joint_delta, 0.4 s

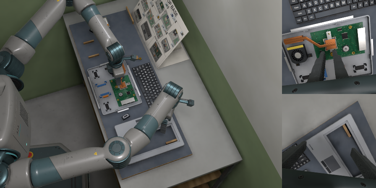R joints 90 -3 -91 47 -89 89 -104, 746 51 970, 0 0 -100, -45 -89 0, 128. L joints 107 53 -123 117 90 -68 -109, 529 312 915, 0 0 -100, 17 -98 0, 21. Torso joints 720. Base. Camera 525 -632 2510, 6 47 -88, 99 -11 1

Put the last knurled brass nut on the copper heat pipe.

L508514498422532489769503 B500500500
